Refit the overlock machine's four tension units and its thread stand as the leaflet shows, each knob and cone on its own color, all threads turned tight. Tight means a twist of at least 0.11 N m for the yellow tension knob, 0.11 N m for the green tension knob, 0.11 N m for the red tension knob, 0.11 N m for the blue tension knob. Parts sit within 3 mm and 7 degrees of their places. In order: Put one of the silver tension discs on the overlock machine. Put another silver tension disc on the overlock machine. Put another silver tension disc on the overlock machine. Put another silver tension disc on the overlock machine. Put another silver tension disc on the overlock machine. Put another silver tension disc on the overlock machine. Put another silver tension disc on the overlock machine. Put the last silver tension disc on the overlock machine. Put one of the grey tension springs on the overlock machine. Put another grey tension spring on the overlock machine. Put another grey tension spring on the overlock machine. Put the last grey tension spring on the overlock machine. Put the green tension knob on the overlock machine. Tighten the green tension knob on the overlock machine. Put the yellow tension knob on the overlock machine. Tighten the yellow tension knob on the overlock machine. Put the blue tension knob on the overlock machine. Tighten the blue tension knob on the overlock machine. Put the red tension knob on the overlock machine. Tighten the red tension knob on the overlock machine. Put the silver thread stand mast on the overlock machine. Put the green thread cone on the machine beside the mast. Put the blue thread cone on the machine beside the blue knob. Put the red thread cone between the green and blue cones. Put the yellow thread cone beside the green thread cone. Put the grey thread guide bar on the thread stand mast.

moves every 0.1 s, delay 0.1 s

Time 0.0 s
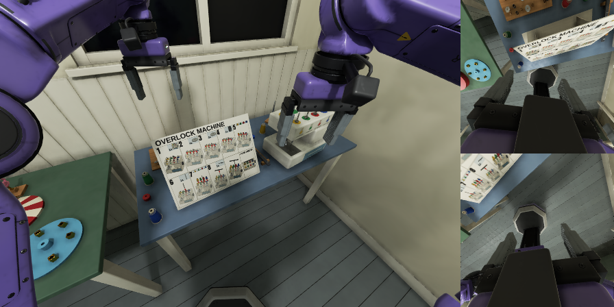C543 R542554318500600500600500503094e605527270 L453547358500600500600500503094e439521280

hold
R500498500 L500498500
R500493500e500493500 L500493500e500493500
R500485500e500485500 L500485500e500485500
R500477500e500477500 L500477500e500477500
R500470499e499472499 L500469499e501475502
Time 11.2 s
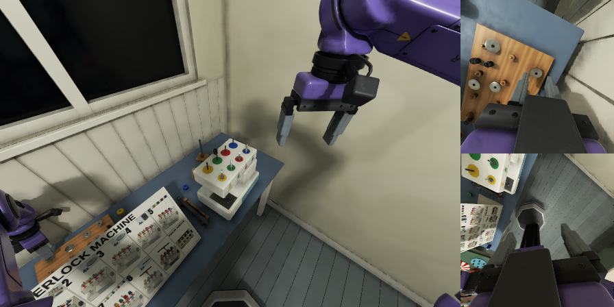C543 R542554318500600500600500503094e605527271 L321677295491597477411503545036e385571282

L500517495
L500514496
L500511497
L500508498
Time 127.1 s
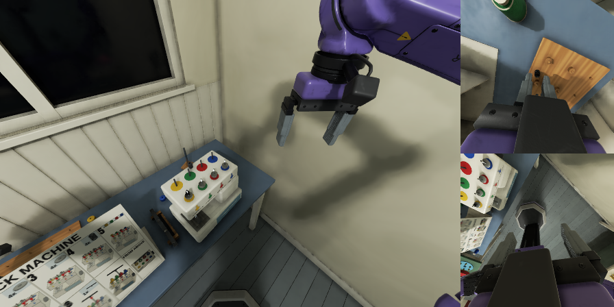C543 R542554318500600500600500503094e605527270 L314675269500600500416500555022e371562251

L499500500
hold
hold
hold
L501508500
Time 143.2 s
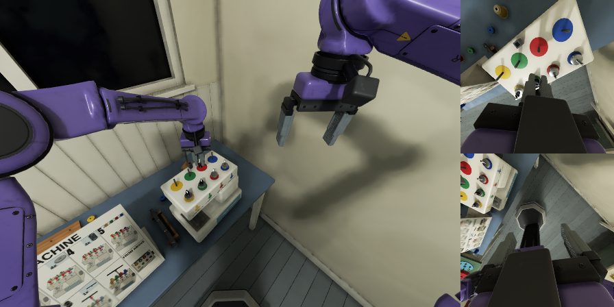C543 R542554318500600500600500503094e605527270 L478610355499600500600501508012e439526286

L527508504
hold
L503501501
hold
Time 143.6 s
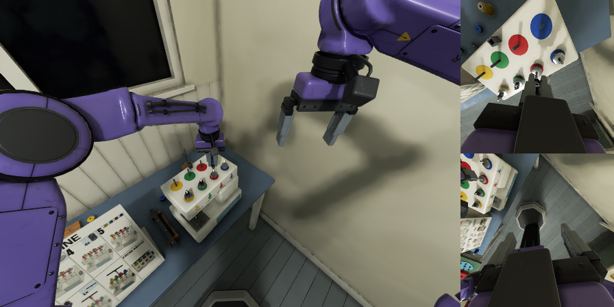C543 R542554318500600500600500503094e605527270 L485612356500600500600500508012e444528288

hold
hold
L500503500
L500507499
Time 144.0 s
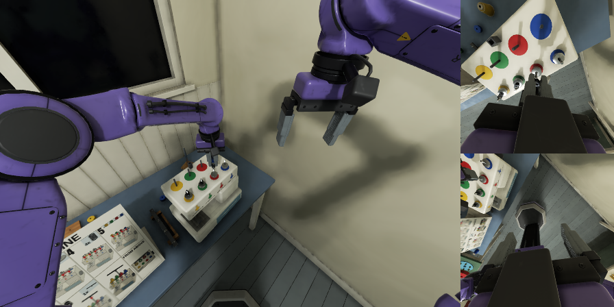C543 R542554318500600500600500503094e605527270 L485612356500600500600500508012e444528288

L499513499
L499517500
L500520500
L500521500
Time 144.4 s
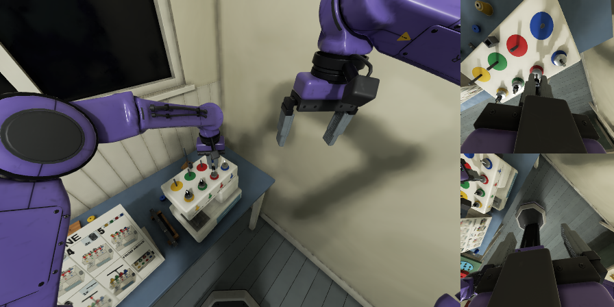C543 R542554318500600500600500503094e605527270 L485617356500600500600500508012e444530290

L500516500
hold
hold
hold
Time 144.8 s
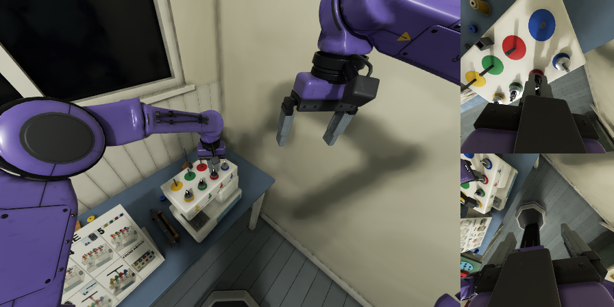C543 R542554318500600500600500503094e605527270 L485621356500600500600500508012e445531290

hold
hold
L500500500500500500510
hold
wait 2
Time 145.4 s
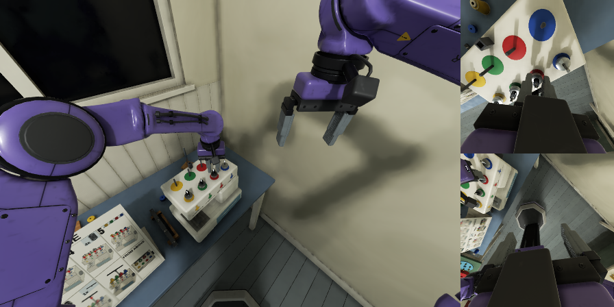C543 R542554318500600500600500503094e605527270 L485621356500600500600500508022e445531291

L500493500
L500480500
L491471499
L475470497500501500500e478486488
L455478494500503500500e465486486
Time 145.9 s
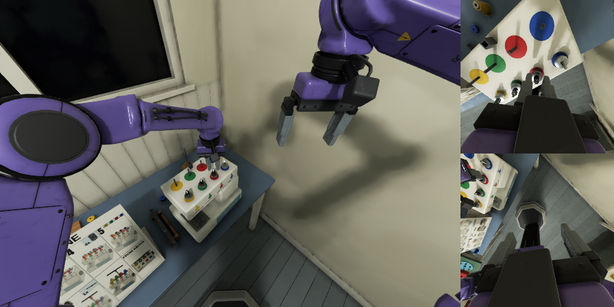C543 R542554318500600500600500503094e605527270 L483615356500600500600500508022e442528288

L440487493500504500500e456487485
L431496492500505500500e454490484
L428504491500505500500e453494484
L428511490499505500500e454499485
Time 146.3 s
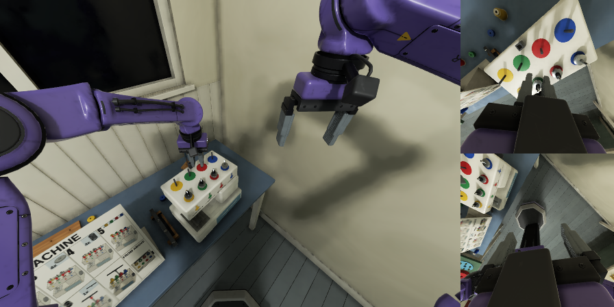C543 R542554318500600500600500503094e605527270 L464611353501600501600499503022e428524283

L430517489499505500500e456503486
L431522488499505501500e458507487
L432526488500505501500e459510487
L433529487500505501500e460512488
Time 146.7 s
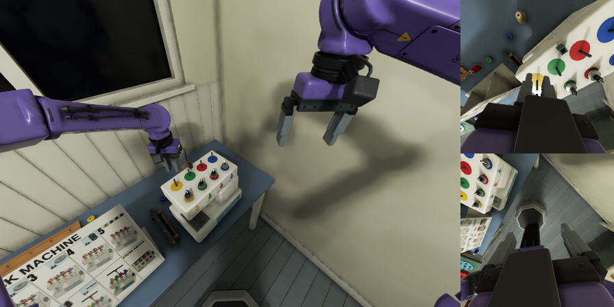C543 R542554318500600500600500503094e605527270 L441617350501600500600499497022e413526278

L434530487500505500500e462514488
L436532485500505500500e463516488
L436533484500504501500e464518487
L437534483500504501500
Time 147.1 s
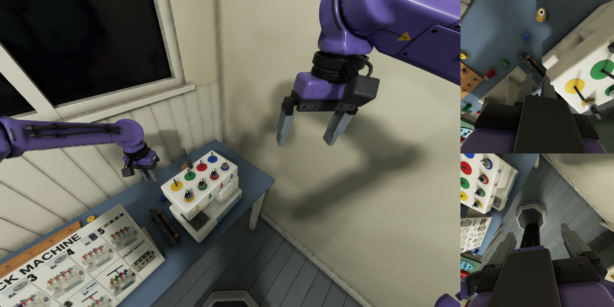C543 R542554318500600500600500503094e605527270 L419627345501600500600499491022e400531274

L437534482500505501500
L438534482500505500500
L438534481500505500500
L438534480500504501500e471526483
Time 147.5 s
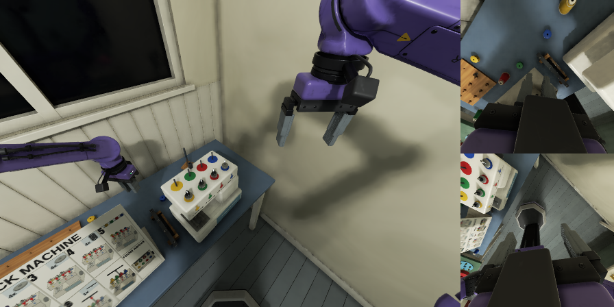C543 R542554318500600500600500503094e605527270 L398638340501600500599499486022e389539269

L438534479500505501500e472528482
L438534478500505501500e473530482
L438534478500505501500e476530483
L439534477500504501500e478531484
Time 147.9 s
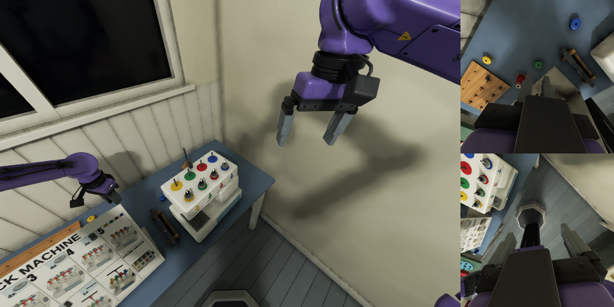C543 R542554318500600500600500503094e605527270 L378649333501600500598499480022e380548263

L439534477500504501500
L439533477500504500500
L438533477500505500500
L438533477500505500500
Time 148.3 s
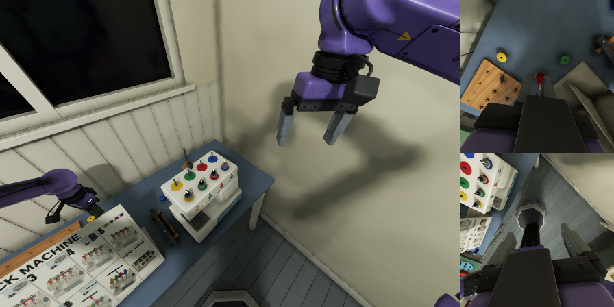C543 R542554318500600500600500503094e605527270 L357661325501600500597499475022e374559258

L438533477500505501500
L444531479
L453527483501503501500
L468520489501502501500
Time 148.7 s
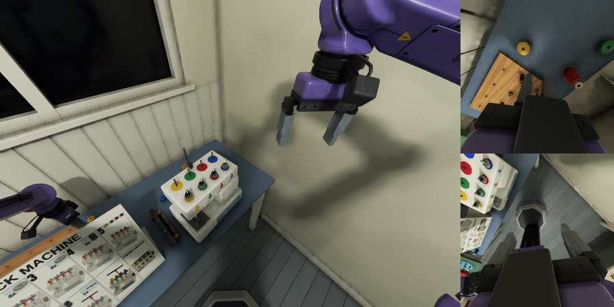C543 R542554318500600500600500503094e605527270 L338672317501600499596499470022e372570258

L483511495
L494504499
hold
hold
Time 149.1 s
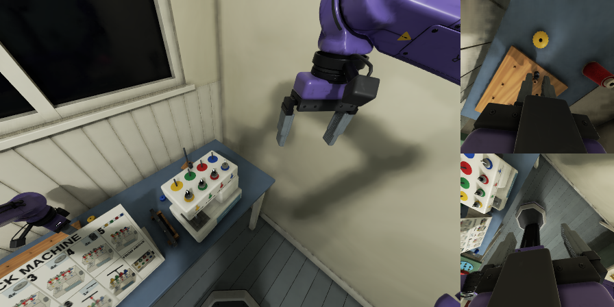C543 R542554318500600500600500503094e605527270 L331676315500600500595500469022e372573259

hold
L500509501
L500517501
L500522501
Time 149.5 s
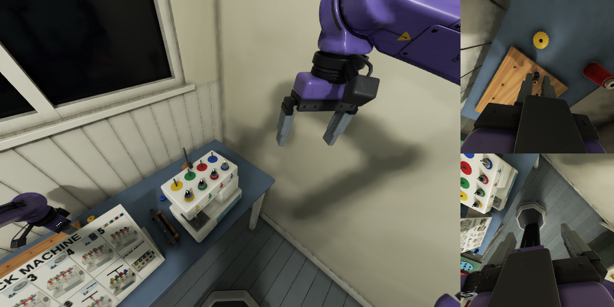C543 R542554318500600500600500503094e605527270 L331678315500600500595500469022e372574261

L500519500
L500514500
L500510500
hold
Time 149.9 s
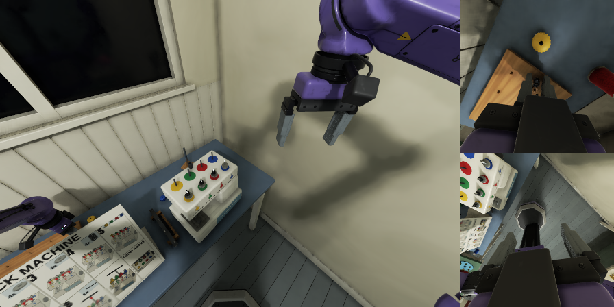C543 R542554318500600500600500503094e605527270 L331683315500600500595500469022e373577264

hold
hold
L500500500500500500478
hold
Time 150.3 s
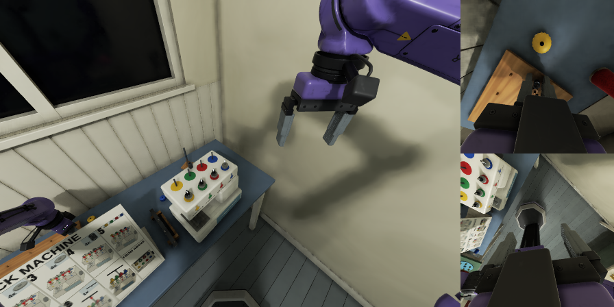C543 R542554318500600500600500503094e605527270 L331684315500600500595500469012e374577264

hold
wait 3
L501488500
L504476501
L518467506500497500500e494476482
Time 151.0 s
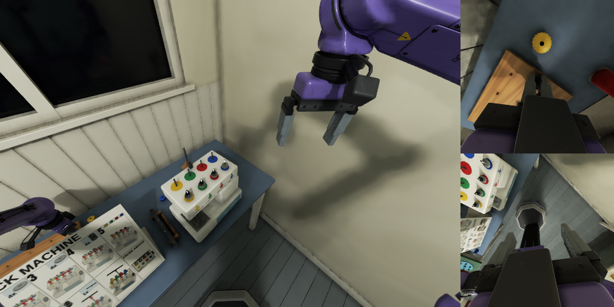C543 R542554318500600500600500503094e605527270 L331683315500600500595500469012e373575262

L534466512499494500500e496474485
L549467519499492500500e500471491
L557468522499491500500
L561468524500490500500
